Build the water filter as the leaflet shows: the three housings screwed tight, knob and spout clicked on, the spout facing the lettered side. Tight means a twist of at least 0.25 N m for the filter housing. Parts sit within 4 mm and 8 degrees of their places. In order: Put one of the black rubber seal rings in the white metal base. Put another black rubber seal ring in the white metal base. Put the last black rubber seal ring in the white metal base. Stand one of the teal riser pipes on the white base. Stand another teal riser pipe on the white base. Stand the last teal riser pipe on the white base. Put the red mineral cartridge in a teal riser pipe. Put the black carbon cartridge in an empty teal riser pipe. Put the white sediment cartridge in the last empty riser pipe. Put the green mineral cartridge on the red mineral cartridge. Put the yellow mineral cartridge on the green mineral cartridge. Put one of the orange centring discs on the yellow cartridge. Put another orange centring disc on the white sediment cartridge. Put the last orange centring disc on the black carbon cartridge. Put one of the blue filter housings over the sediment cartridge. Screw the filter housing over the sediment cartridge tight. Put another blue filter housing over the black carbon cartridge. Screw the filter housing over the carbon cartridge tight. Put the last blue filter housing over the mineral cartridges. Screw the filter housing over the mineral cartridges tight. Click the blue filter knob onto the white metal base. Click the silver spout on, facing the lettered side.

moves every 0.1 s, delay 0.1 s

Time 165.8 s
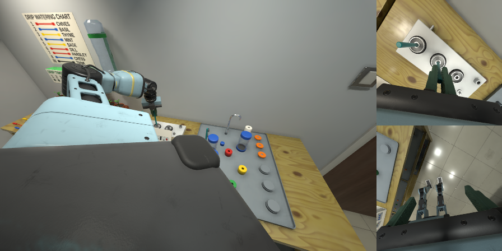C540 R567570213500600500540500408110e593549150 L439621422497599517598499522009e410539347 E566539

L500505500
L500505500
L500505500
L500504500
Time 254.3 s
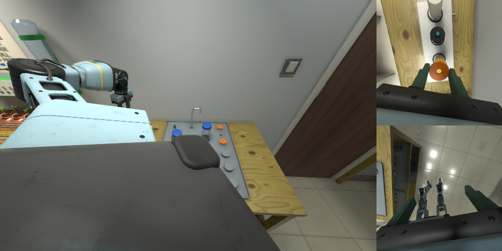C540 R567570213500600500540500408110e593550150 L400606409485599506535499594043e396532332 E566539

hold
L502508501
L504517502
L505518503
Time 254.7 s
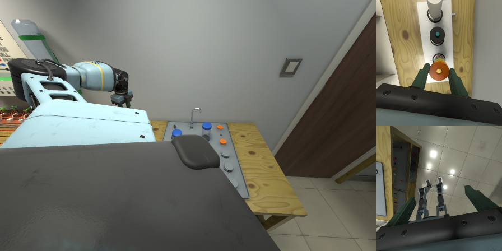C540 R567570213500600500540500408110e593550150 L400607409484599507535499594043e396533332 E566539

L505515503
L503510501
L501507500
L499505499
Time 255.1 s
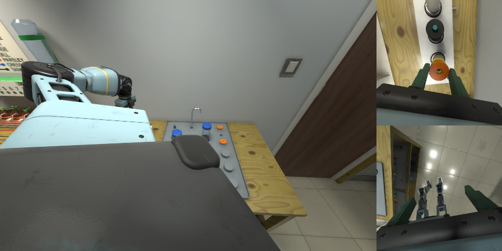C540 R567570213500600500540500408110e593550150 L402614410484599507535499594043e398535335 E566539

L500505500
L500505500
L500505500
L500503500
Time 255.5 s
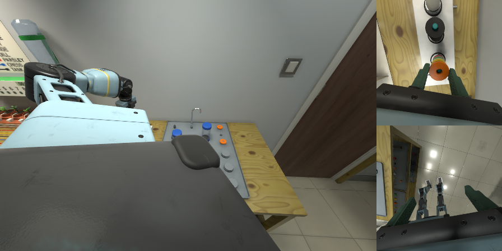C540 R567570213500600500540500408110e593550150 L402616410484599507535499594043e398536335 E566539

hold
hold
L500502500
L500505500
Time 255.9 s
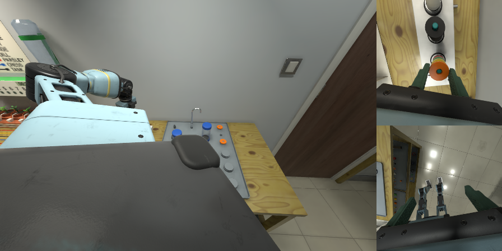C540 R567570213500600500540500408110e593550150 L402617410484599507535499594043e398536335 E566539

L500505500
L500503500500500500512
hold
hold
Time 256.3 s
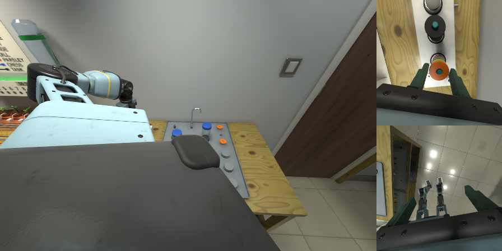C540 R567570213500600500540500408110e593550150 L402619410484599507535499594053e399536336 E566539

hold
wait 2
L500489500e496500495
L500478500
L499476500
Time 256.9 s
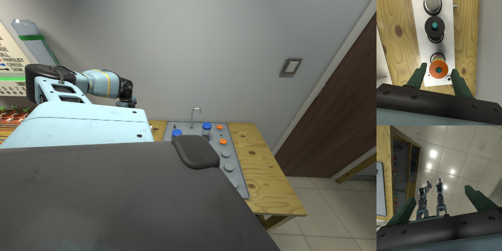C540 R567570213500600500540500408110e593550150 L402616410485599507535499594055e398537335 E566539

L500479499
L500488500
L500496500
hold
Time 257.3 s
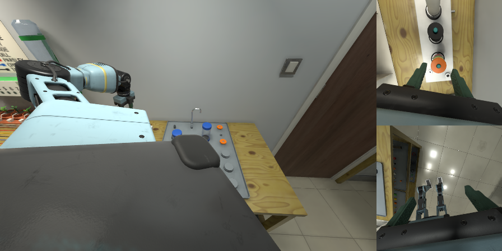C540 R567570213500600500540500408110e593550150 L402609410484599507535499594055e397534333 E566539

hold
B501500499
B508497490
B522491475
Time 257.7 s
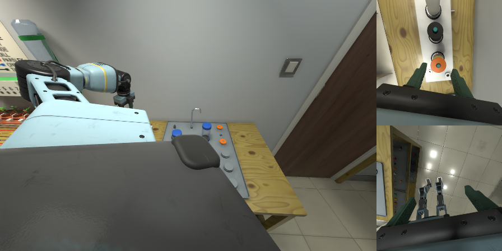C540 R567570213500600500540500408110e594550150 L402609410485599507535499594055e397534333 E566539

L503500501500500500500 B536485460
B544481451
L505498500 B545481449
B539484456
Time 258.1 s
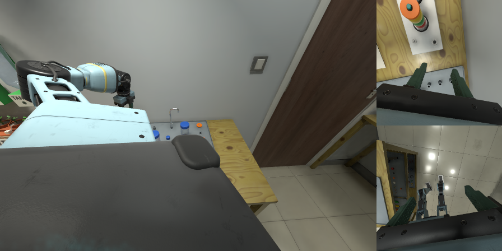C540 R567570213500600500540500408110e591550152 L402609410485599506535499594055e391534331 E566539

B526489470
B510495488
hold
hold
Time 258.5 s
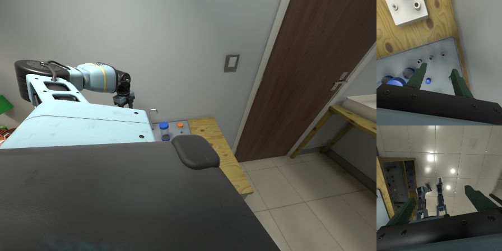C540 R567570213499600500540500408110e592550150 L401608410484599506534499594055e396534333 E566539

hold
hold
hold
hold
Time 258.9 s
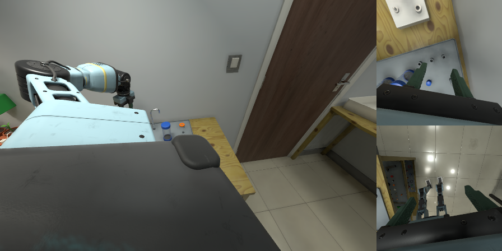C540 R567570213500600500540500408110e593550150 L402609410485599507535499594055e397534333 E566539

hold
hold
hold
L503487501500504500505
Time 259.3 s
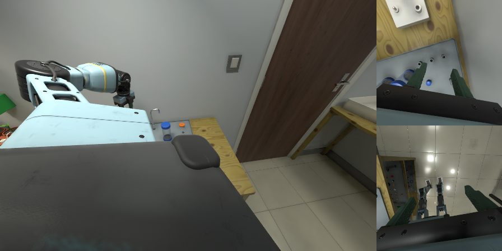C540 R567570213500600500540500408110e594550150 L402609410485599507535499594055e397534333 E566539

L507474502500508500500
L518471505500511500500
L531475508500513500500
L542484512500515500500e511501513
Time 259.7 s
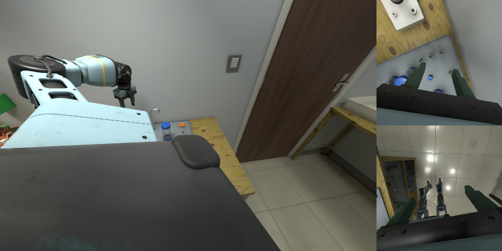C540 R567570213500600500540500408110e594550150 L408598412486599509547499588060e398531333 E566539

L549493514500515500500e514506518
L552502514500516500500e517509521
L551507514500516500500
L551511514500516500500
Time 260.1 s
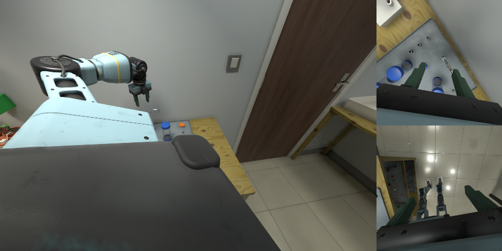C540 R567570213500600500540500408110e593550150 L429597417488599512566499575060e403532340 E566539

L551513514500516500500
L550516513500516500500
L549518513500516500500
L549521513500516500500
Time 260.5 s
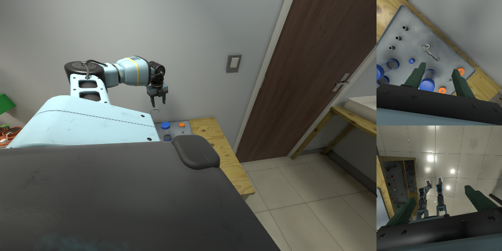C540 R567570213500600500540500408110e593550150 L451603423491599514582500557060e414537349 E566539

L547523513501516500500
L545527512501516500500
L542531511500516500500
L536538509500516500500
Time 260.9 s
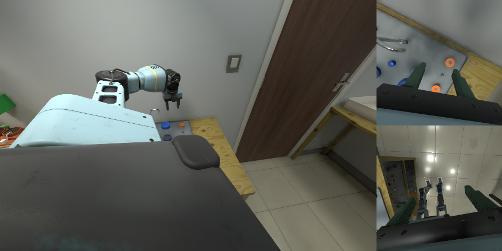C540 R567570213500600500540500408110e593550150 L472614428494599516594500535060e427546358 E566539

L529542507501515500500
L518542505501513500500
L509540503500510500500
L503532501500505499500
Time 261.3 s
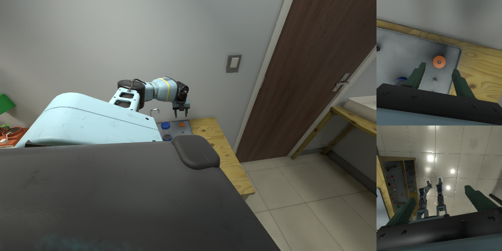C540 R567570213500600500540500408110e593550150 L483632431498599517599500514060e439556361 E566539

L501523500
L499512500
hold
hold
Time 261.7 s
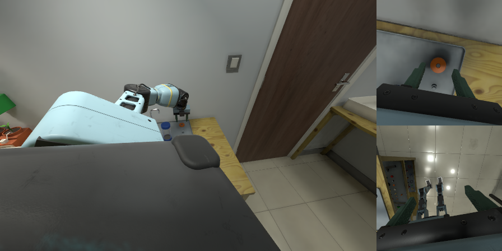C540 R567570213500600500540500408110e593550150 L483640431499599517599499512060e443560362 E566539

hold
L500513500
L500524500
L500525500501501501500e510508501
L499518501
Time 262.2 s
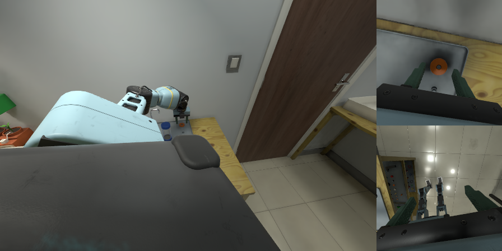C540 R567570213500600500540500408110e593550150 L483646431499599517599499512060e445563362 E566539

L500509500
hold
hold
L500500500500500500477
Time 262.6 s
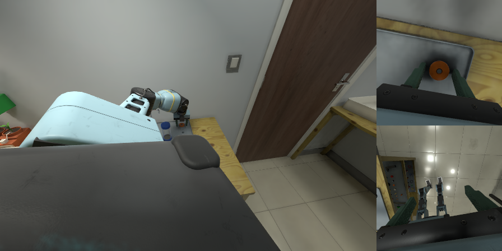C540 R567570213500600500540500408110e593550150 L483651431498598518599500511060e447564362 E566539

hold
hold
hold
hold
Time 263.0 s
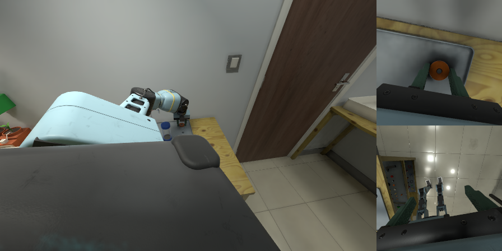C540 R567570213500600500540500408110e593550150 L483651431498598518599500511043e447564362 E566539

hold
L500497500
L500493500
L500484500
L500474500
L499460500
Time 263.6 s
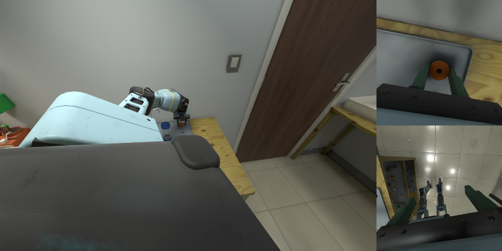C540 R567570213500600500540500408110e593550149 L483648431498598517599500511043e446562362 E566539

L500453499
L500448500
L500448500
L500450500
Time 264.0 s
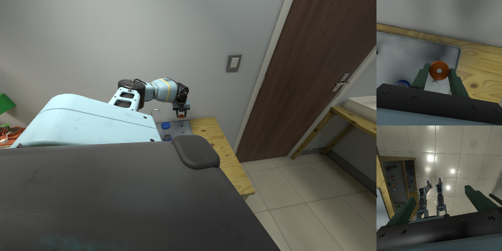C540 R567570213500600500540500408110e593550150 L483628431498598518599500511043e439555361 E566539

L500453499
L499463495
L498473489
L497485476
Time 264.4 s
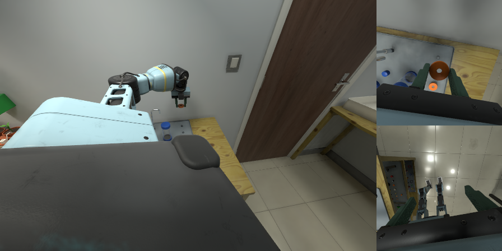C540 R567570213500600500540500408110e593550150 L483608430498598518599500511043e435550360 E566539

L495493466
L494499465
L496501472
L498502484
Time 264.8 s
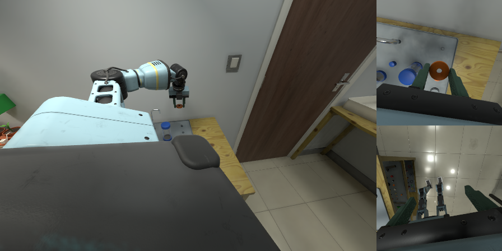C540 R567570213500600500540500408110e594550150 L481603418498598518599500511043e424544356 E566539

hold
hold
hold
hold
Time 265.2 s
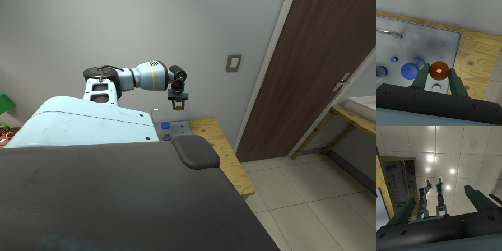C540 R567570213500600500540500408110e593550150 L480604414498598518599500511043e422543355 E566539

hold
hold
L501499501
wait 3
B497501504
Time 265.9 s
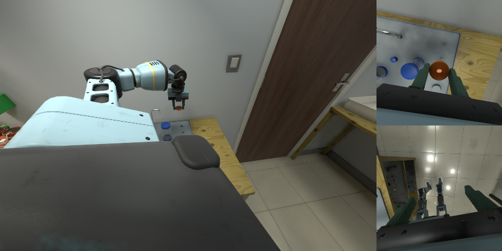C540 R567570213500600500540500408110e593550150 L480603414498598518599500511043e422543355 E566539

B491504515
B481508531
B472512547
B465515558
